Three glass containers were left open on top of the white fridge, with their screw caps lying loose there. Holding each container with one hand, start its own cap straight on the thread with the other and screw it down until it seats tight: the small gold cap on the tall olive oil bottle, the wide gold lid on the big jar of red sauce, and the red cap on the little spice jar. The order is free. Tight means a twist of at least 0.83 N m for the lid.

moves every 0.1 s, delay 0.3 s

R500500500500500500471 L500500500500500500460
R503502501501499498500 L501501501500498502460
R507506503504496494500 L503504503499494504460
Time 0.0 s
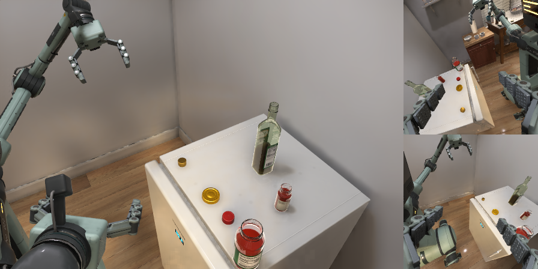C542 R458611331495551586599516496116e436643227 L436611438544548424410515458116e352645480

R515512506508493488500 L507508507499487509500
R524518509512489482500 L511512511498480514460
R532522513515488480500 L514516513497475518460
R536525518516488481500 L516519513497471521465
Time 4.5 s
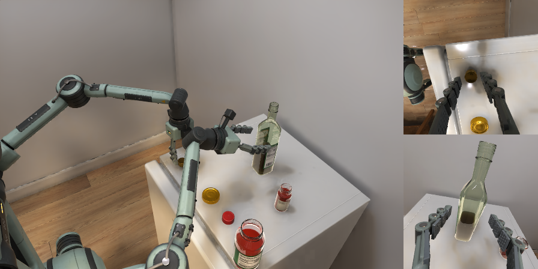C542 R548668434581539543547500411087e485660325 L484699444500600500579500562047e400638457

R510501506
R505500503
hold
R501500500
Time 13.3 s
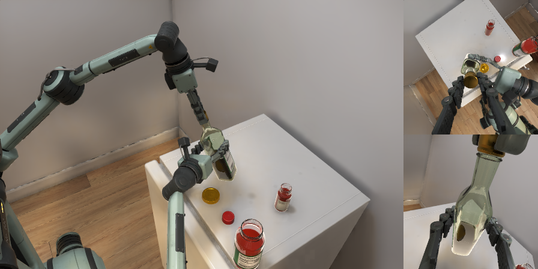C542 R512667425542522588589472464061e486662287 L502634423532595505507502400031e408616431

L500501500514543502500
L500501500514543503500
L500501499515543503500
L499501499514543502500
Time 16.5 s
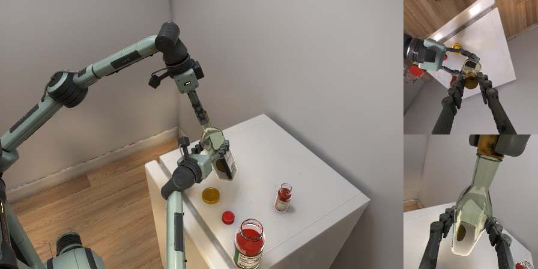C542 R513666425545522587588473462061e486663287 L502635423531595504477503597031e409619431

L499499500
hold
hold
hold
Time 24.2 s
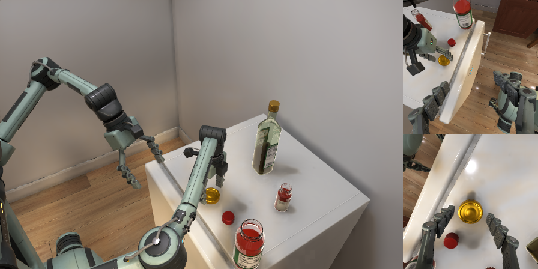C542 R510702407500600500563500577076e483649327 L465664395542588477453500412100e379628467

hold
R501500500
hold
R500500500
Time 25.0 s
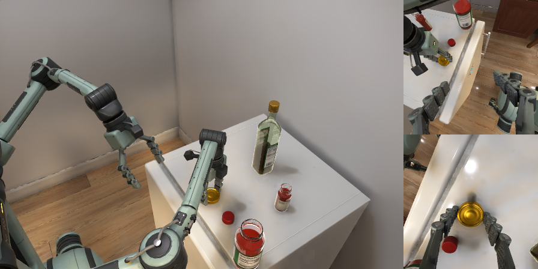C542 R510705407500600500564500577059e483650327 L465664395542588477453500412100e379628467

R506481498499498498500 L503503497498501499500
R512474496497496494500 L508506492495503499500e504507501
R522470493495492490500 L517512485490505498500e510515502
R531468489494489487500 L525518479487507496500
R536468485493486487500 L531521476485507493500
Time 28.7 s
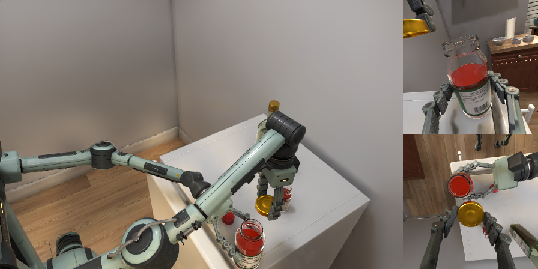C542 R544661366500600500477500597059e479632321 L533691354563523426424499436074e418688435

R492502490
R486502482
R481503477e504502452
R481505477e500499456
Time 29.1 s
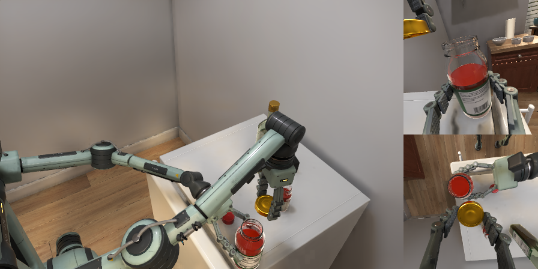C542 R543661366500600500477500597059e479632319 L533691354563523426424499435073e419688435

R484506481e498498466
R490505489e498499480
R495504495
hold
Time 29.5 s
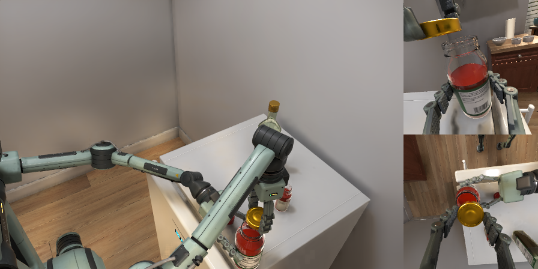C542 R536663357501600500477500597059e481632299 L533691354563523426424499435073e419688435

hold
hold
R500500499
hold
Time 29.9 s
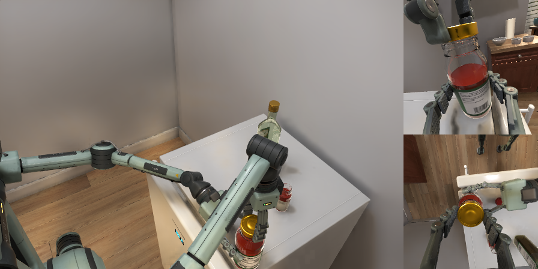C542 R533664354500600500477500597059e481632293 L533691354563523426424499435073e418688435

R500501500
R500503500
R500504500
R500504500
R500504500
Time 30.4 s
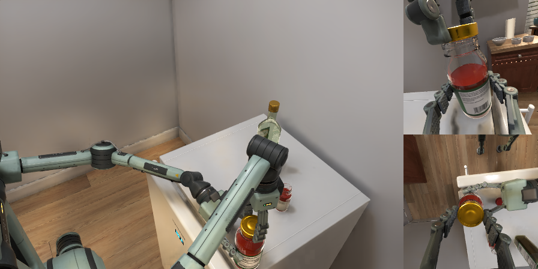C542 R533665354500600500477500597059e481632293 L533691354563523426424499435073e418688435

R500504500
R500504500
hold
hold
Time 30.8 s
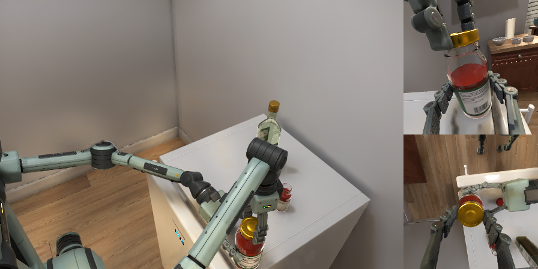C542 R533667354500600501477500597059e481633292 L533691354563523426424499435073e418688435

R500501500500513501500
R500501500500527501500
R500501500500536500500
R500502500500541500500
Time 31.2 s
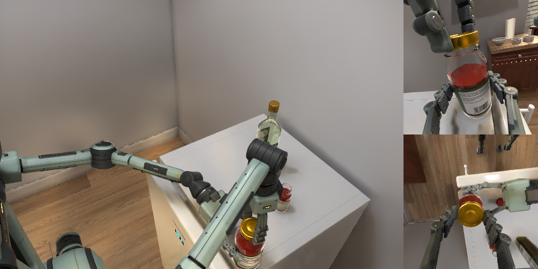C542 R533667354500600501480499598059e481634292 L533691354563523426424499435073e418688435

R500502500500544501500
R500501500500544501500
R500502500500544500500e498495499
R500502500500544500500
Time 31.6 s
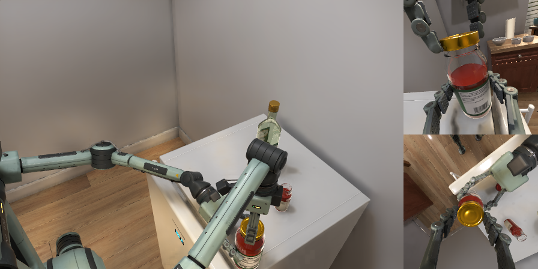C542 R533667354500600500536500593059e481633292 L533691354563523426424499435073e419688435

R500501500500545501500
R500501500500545501500
R500502500500544500500
R500501500500544500500
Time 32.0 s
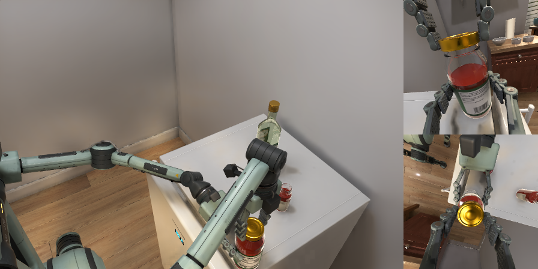C542 R533667354500600500586500551059e480632292 L533691354563523426424499435073e419688435

R500501499500544501500
R500501500500544501500e498496500
R500502500500545500500
R500502500500545500500
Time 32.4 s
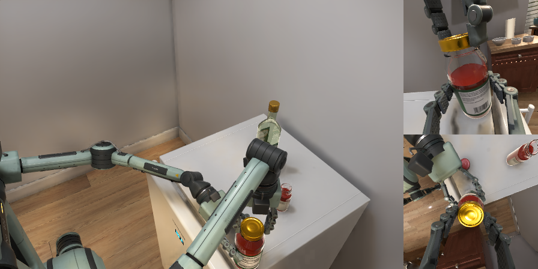C542 R533667354500600500599500486059e480631292 L533691354563523426424499435073e419688435

R500502499501544501500
R500502500501544500500 L500500500500500500500
R500502500500544500500e497495499
R500502500500544501500
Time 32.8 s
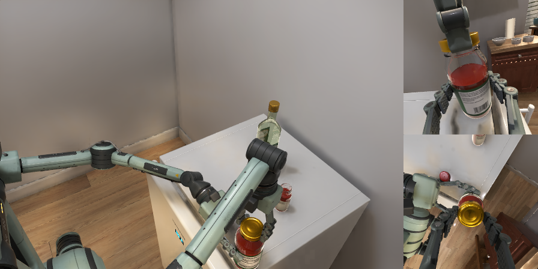C542 R533667354500600500568500427059e479629292 L533691354563523426424500435073e418688435

R500502500501545501500
R500502500501545500500
R500502500500544500500
R500502500500544500500
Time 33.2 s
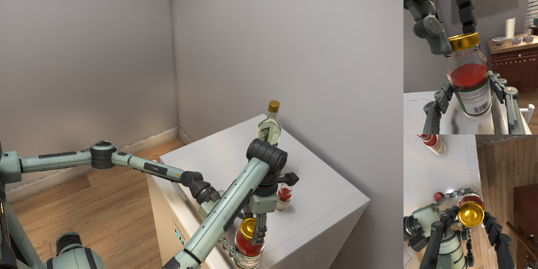C542 R533667354500600500508500400059e478628292 L533691354563523426424500436073e419688435

R500502500500544500500e497494499
R500502500501544500500
R500502500500544500500
R500502500500543500500
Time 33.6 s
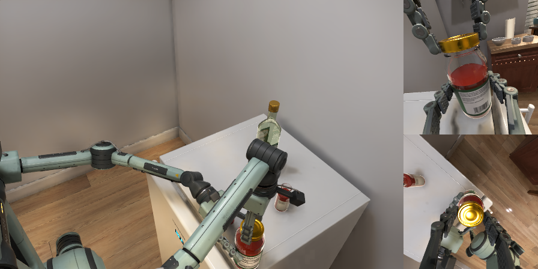C542 R533668354500600500443500418059e478627292 L533691354563523426424500436073e419688435

R501502500500536500500
R501501500500530500500
R501501500500525500500
R501501500501520499500
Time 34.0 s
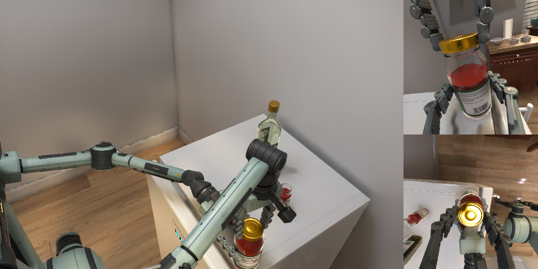C542 R533668354500600500406500465059e477624292 L533691354561523424422500438073e419689434

R502501499501514500500
hold
hold
hold
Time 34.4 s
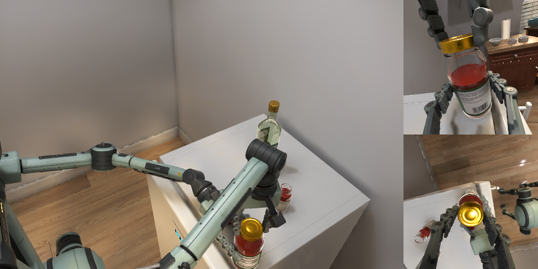C542 R533668354500600500400500492058e477624292 L533691354559523423421500439072e419689434

R502501500500506499518 L502500500500495500528
hold
hold
R501501500500504500500
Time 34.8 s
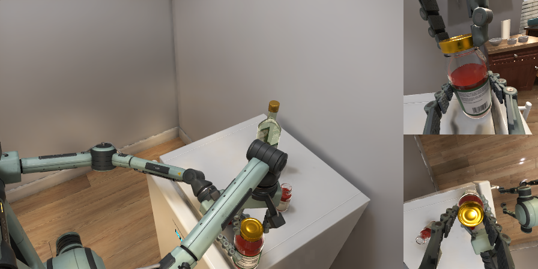C542 R533668354499600500400499493058e477624292 L533691354559523423421500439072e419689433

hold
hold
hold
hold
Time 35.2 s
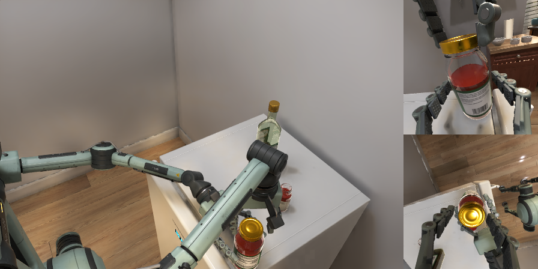C542 R533668354500600500400500497076e477624292 L533691354562523425423500436100e419689434

R500497500 L499500502
R500493500 L496499506
R499488501500498500500 L490497512
R497482504500494500500 L484495519
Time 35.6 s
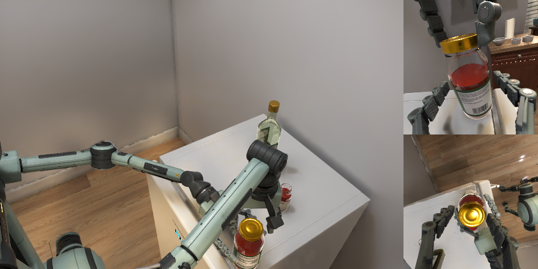C542 R533668354500600500400500498076e477624293 L533691354562523425423500436100e418688435

R493482510500488500500 L479493526
R489486517500479500500 L476494531501500501500
R487494521500472500500e498495513 L476497535502500502465
R486501524500467500500 L477500538503499503500
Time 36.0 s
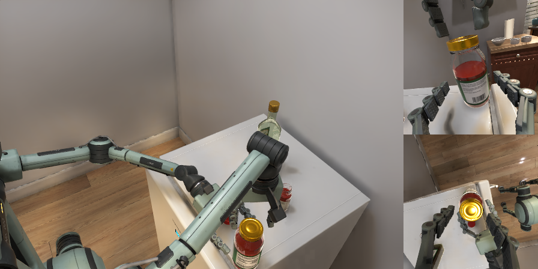C542 R533662355500600501400500491076e476622294 L528690360563523426424500435100e415688441

R486507525500465499478 L478503541504499504500e475488529
R488511524500464499500 L479506542506499505500e475485527
R490515522500464500500 L480507543506499506500e476489523
R492519521500464501500 L481508544506499507500
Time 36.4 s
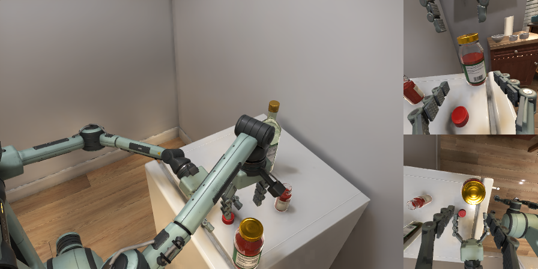C542 R527660365500600500414500449076e475620300 L518689376564527428425500434098e404686455

R494523521500464500500 L482507542506498506500
R496527519500464500500 L483506537506498505500
R497531517500464500500 L487505529505499504500
R499535516501464500500 L492503520503500503500
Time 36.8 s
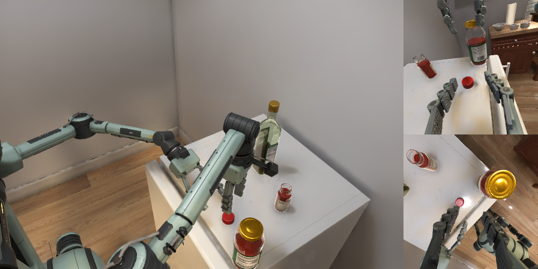C542 R523667374500600500454500411054e477624304 L509691395563539433427499432065e393681466

R501537514501465500500 L496502511
R503536511500468500500
R503530509500475500500
R502521506501483500500
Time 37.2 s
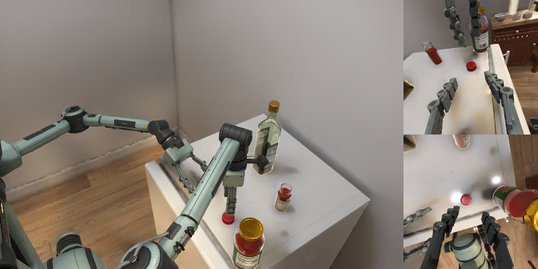C542 R522682382500600500507500400054e480630308 L504693407562546436428500431065e386678471

R501511503501491500500e501502501
R501504500500497500500
hold
R500500500
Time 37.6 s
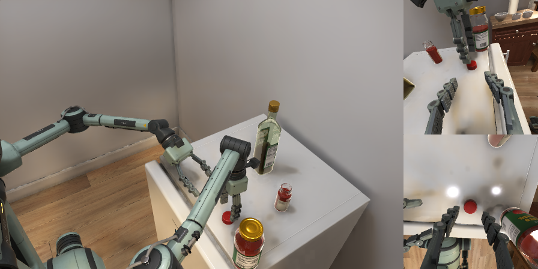C542 R523693385500600500540500408054e483637311 L504693407561546436428500431065e386678471

L500500500
R500502500
R500506500
R500511500
R500516500
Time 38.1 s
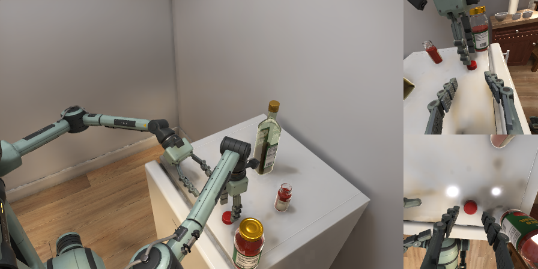C542 R523694386500600500541500409054e483637311 L504693407561546436428500431065e386678471

R500518500
R500517500
R500513500500500500472
R500508500
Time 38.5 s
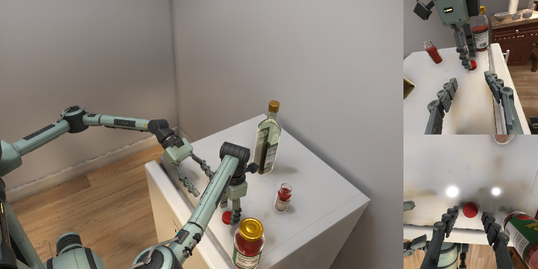C542 R523699386500600500541500409054e483639311 L504693407561546436428500431065e386678471

R500503500
R500501500
hold
hold
